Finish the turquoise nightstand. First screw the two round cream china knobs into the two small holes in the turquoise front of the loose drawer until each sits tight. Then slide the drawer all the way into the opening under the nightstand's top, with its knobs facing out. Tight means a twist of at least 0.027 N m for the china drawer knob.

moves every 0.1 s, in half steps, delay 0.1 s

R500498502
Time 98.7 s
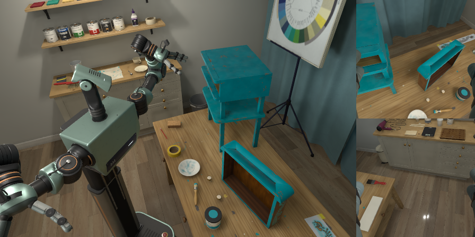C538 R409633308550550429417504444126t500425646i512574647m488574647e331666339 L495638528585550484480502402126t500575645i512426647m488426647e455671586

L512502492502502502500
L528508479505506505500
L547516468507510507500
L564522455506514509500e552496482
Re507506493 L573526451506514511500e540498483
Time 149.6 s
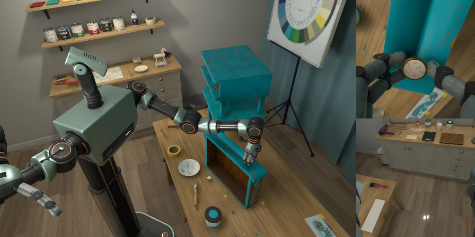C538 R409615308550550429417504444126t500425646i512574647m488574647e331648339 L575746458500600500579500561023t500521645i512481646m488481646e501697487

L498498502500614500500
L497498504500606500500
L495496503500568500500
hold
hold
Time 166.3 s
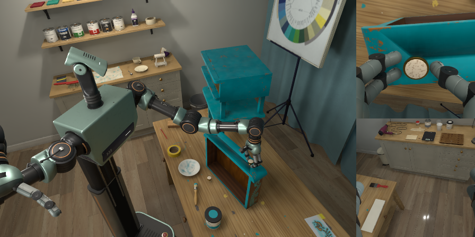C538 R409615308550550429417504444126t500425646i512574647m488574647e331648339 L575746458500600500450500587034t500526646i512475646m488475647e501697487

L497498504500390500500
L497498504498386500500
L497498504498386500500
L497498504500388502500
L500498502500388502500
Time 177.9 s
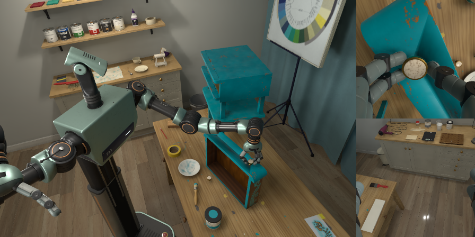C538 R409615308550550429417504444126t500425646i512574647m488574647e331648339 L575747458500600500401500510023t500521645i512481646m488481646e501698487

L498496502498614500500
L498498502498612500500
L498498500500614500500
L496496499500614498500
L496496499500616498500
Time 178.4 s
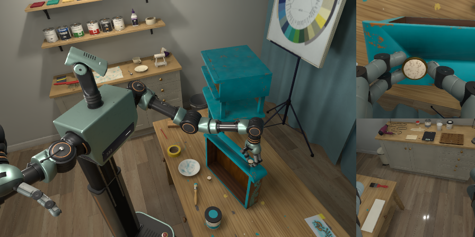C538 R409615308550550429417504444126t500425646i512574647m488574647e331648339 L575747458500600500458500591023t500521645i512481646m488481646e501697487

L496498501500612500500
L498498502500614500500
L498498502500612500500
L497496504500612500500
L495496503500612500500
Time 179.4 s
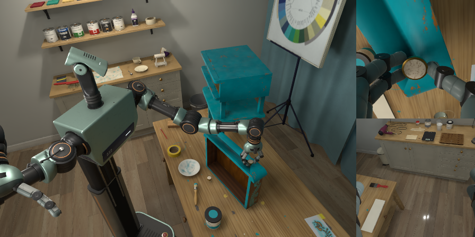C538 R409615308550550429417504444126t500425646i512574647m488574647e331648339 L575747458499600500600501496023t500521645i512481646m488481646e501697487

L497498504500504498500
hold
hold
L497496506500496500500t500493498i500505499m500505499
L497496506500492500500t500498499i500502499m500502499
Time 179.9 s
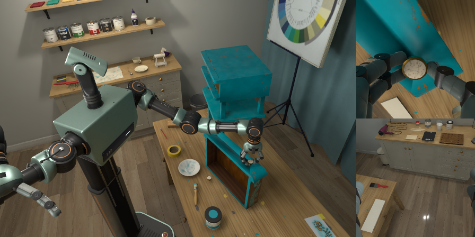C538 R409615308550550429417504444126t500425646i512574647m488574647e331648340 L575747458500600500599500484023t500521645i512481646m488481646e501698487

L497498506500486500500t500501500i500499500m500499500
L497498504500476500500t500502500i500498500m500498500
L497498504500444500500t500503500i500496500m500496500
L497498504500410502500
L499498504500394502500
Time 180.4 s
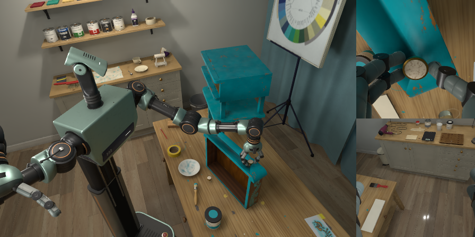C538 R409615308550550429417504444126t500425646i512574647m488574647e331648339 L575747458500600500600500507028t500524645i512479646m488479646e501698487

L499496504500390500500
L498498502500388500500i500498500m500498500
L498500502500388500500t500501500m500498501
L498498502500388500500
L497498504500388500500i500499500
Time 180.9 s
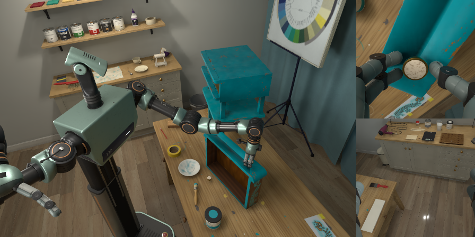C538 R409615308550550429417504444126t500425646i512574647m488574647e331648339 L575747458500600500548500588033t500526645i512476646m488476646e501697487

L497498504498390500500m500499500
L499498504498390500500
L499498504500388500500
L500498502500388502500
L498498502500388502500
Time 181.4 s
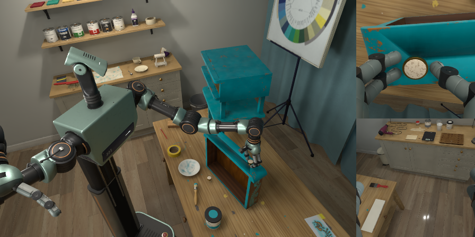C538 R409615308550550429417504444126t500425646i512574647m488574647e331648339 L575747458500600500450500587034t500526645i512475647m488475646e501698487

L497498504500386500500
L497498504500386500500
L497498504500386500500
L497498504500390500500
L497498504500388500500
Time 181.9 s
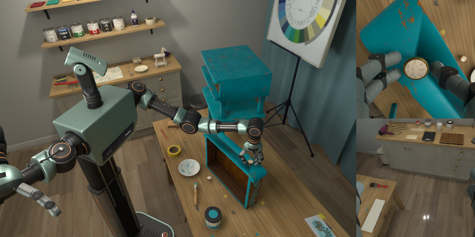C538 R409615308550550429417504444126t500425646i512574647m488574647e331648339 L575747458500600500400500503034t500526645i512475647m488474646e501697487

L498498502500386500500
L500498502500388500500
L498498502498386500500
L497498504498388500500
L497500504500388500500
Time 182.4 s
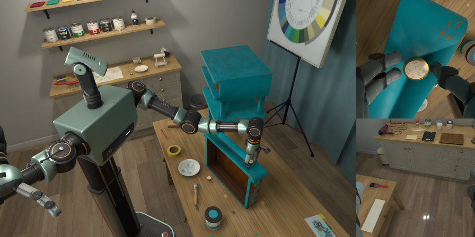C538 R409615308550550429417504444126t500425646i512574647m488574647e331648339 L575747458500600500445500417034t500526645i512475647m488474646e501697487

L499498504500388500500
L498498502500388500500
L497498504500390502500
L498498502500386502500
L499498504500394500500
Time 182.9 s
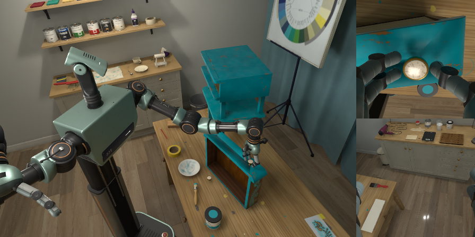C538 R409615308550550429417504444126t500425646i512574647m488574647e331648339 L574747458500600500542500409034t500526645i512475647m488474646e501697487

L497498504500434500500
L497498504500476500500
hold
hold
L498498502500504500500t500496500i500504500m500504500
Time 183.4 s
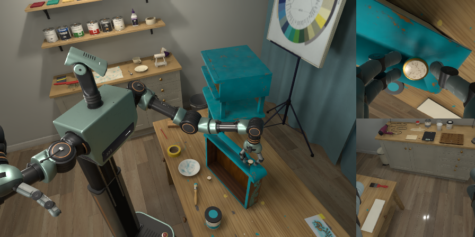C538 R409615308550550429417504444126t500425646i512574647m488574647e331648339 L575747458500600500581500441034t500526645i512475647m488474646e501697487

L498498502500516500500t500495500i500505500m500505500
L497498504500552500500i500505500
L497498504500590500500t500499500i500501500m500501500
L497500504500608500500t500496498i500502499m500502499
L497500504498614500500t500492497i500504498m500504498
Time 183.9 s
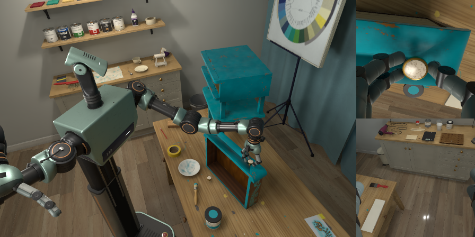C538 R409615308550550429417504444126t500425646i512574647m488574647e331648339 L575747458500600500546500411027t500523646i512479646m488479646e501697487

L497498504498614500500t500490497i500506498m500506498
L497498506500612498500
L499496506500612498500t500490498i500506499m500506499
L499496506500614500500t500490497
L499498506500612500500
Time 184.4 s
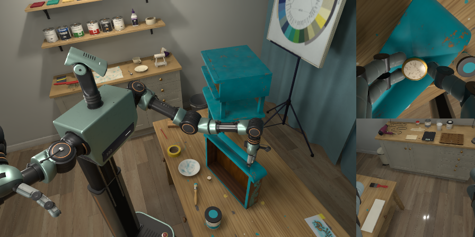C538 R409615308550550429417504444126t500425646i512574647m488574647e331648339 L575747458500600500447500415023t500521645i512481646m488480646e501698487

L499498504498612500500i500507498
L499498504498614500500t500491497
L499498504500614498500
L499498504500614498500
L498498502500614500500
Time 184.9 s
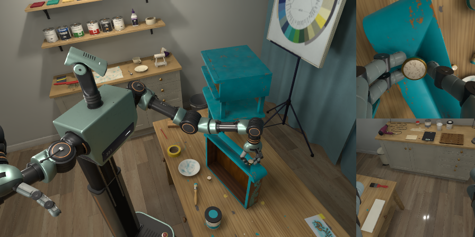C538 R409615308550550429417504444126t500425646i512574647m488574647e331648339 L575747458500600500400500501023t500520645i512481646m488480646e501697487

L500498502500614500500
L500498502500612500500
L500498502498612500500
L500498502498614500500
L500498502500614498500
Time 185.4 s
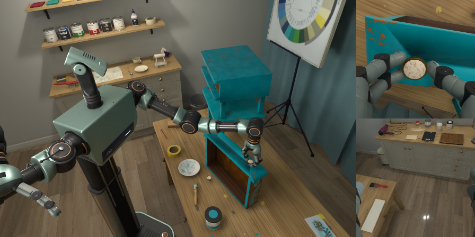C538 R409615308550550429417504444126t500425646i512574647m488574647e331648339 L574747458499600500449500586023t500521645i512481646m488481646e501697487

L500498502500616498500
L498498502500614500500
L498498502500612500500
L498498502500614500500
L498498502498612500500
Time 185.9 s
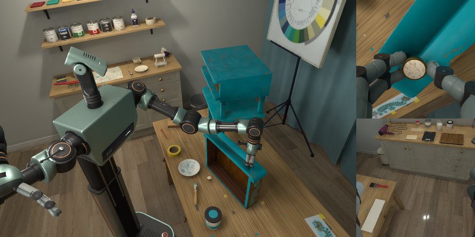C538 R409615308550550429417504444126t500425646i512574647m488574647e331648339 L575747458500600500549500587023t500521645i512481646m488480646e501697487

L498498502498612500500
L498498502500614498500
L496498501500612498500
L496498501500606500500
L497498504500568500500
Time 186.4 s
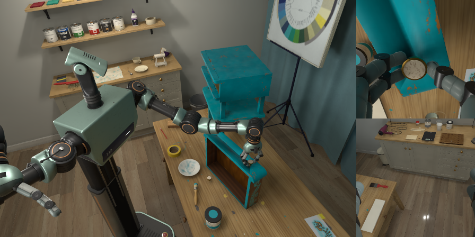C538 R409615308550550429417504444126t500425646i512574647m488574647e331648339 L575747458500600500600500504023t500521645i512481646m488480646e501698487

L497498504500526500500
L495498503500504500500
Lt500492497i500505498
Lt500494498i500504499m500504499
L497498504500496500500t500498500i500501500m500501500
L497498504500492500500t500501500i500499500m500499500
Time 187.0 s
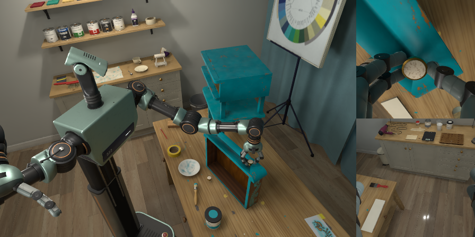C538 R409615308550550429417504444126t500425646i512574647m488574647e331648339 L575747458500600500599500484023t500521645i512481646m488481646e501698487

L497498504500488500500t500502500i500498500m500498500
L497498504500478500500t500503500i500496500m500496500
L497498504500444500500i500496500m500496500
L497498504500408500500t500502500
L500498502500392500500i500498500
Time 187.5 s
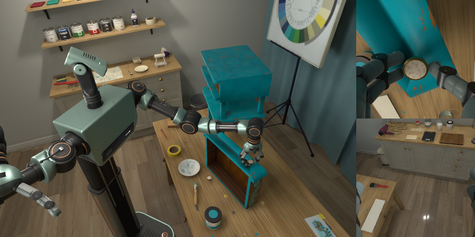C538 R409615308550550429417504444126t500425646i512574647m488574647e331648339 L575747458500600500600500507030t500525646i512477646m488477646e501697487

L500498502500388500500m500499500
L497498504498388500500t500501500i500499500
L497498504498388500500m500499500
L497498504500388502500i500499500
L500496502500388502500
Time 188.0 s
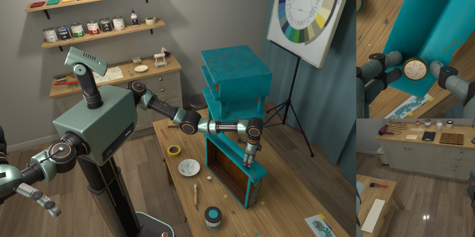C538 R409615308550550429417504444126t500425646i512574647m488574647e331648339 L575747458500600500548500588034t500526646i512475646m488475646e501698487

L498498502500386500500
L497498504500388500500
L497500504500388500500
L499498504500386500500
L497498504500388500500
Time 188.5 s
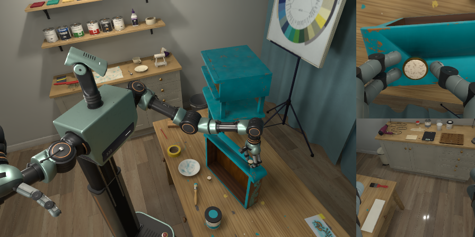C538 R409615308550550429417504444126t500425646i512574647m488574647e331648339 L575747458500600500450500587034t500526646i512475646m488475646e501698487

L497498504500388500500
L498498502498388500500
L500498502498388500500
L499498504500390502500
L497498504500390502500
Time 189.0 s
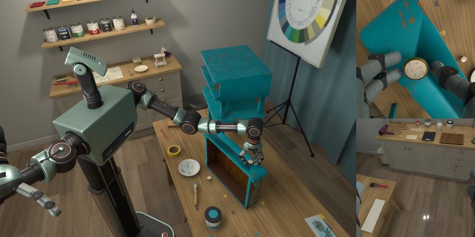C538 R409615308550550429417504444126t500425646i512574647m488574647e331648339 L575747458500600500400500502034t500526646i512475646m488475646e501698487

L497498504500386500500
L497498504500388500500
L498498502500386500500
L498498502500386500500
L498498502500388500500
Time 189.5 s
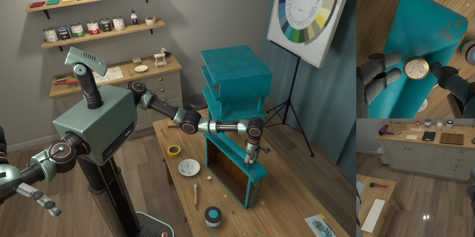C538 R409615308550550429417504444126t500425646i512574647m488574647e331648339 L575747458500600500445500416034t500526646i512475646m488475646e501697487

L499498504500390500500
L499498504500388500500
L497498504500386500500
L497498504500388500500
L497500504500396500500
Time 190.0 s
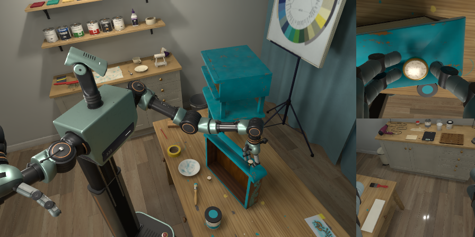C538 R409615308550550429417504444126t500425646i512574647m488574647e331648339 L575747458500600500543500410034t500526646i512475646m488475646e501697487

L500498502500434500500
L498498502500472500500
hold
hold
L499498504498506500500t500495500i500504500m500504500
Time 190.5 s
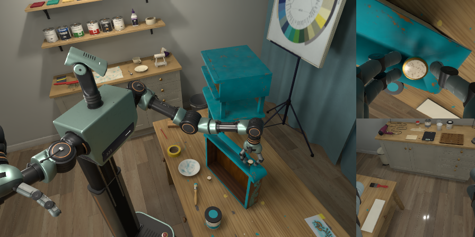C538 R409615308550550429417504444126t500425646i512574647m488574647e331648339 L575747458500600500581500442034t500526646i512475646m488475646e501697487

L499498504498516500500
L497498504500552500500t500495500i500504500m500504500
L497498504500590500500t500499499i500500501m500499500
L497498504500608500500t500496498i500502499m500501499
L497498504500614500500t500492497i500504498m500504498
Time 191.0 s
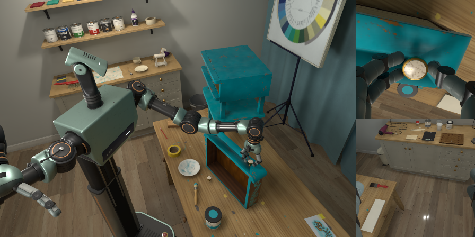C538 R409615308550550429417504444126t500425646i512574647m488574647e331648339 L575747458500600500555500417027t500523646i512478647m488478646e501697487

L497498504500616498500t500489496i500507497m500507498
L497498506500612498500t500490497
L497498506500614500500t500490497i500505499m500506499
L499498506500612500500
L499498506498614500500
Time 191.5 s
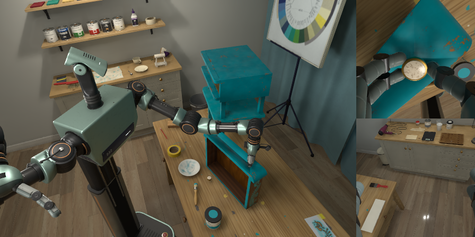C538 R409615308550550429417504444126t500425646i512574647m488574647e331648340 L575747458500600500457500410023t500521645i512481645m488480645e501697487

L499498506498614500500
L499498506500614500500t500491497
L499498504500612498500
L497498504500616498500
L497498504500614500500
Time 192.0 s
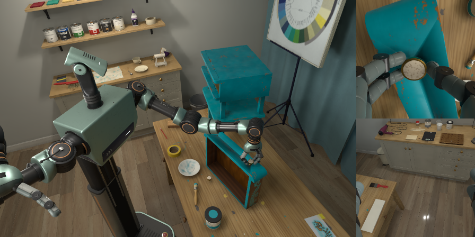C538 R409615308550550429417504444126t500425646i512574647m488574647e331648339 L575747458500600500400500491023t500520645i512480646m488480646e501697487

L500498502500612500500
L500498502500612500500
L500498502498612500500
L500498502498612500500
L500498502500614498500
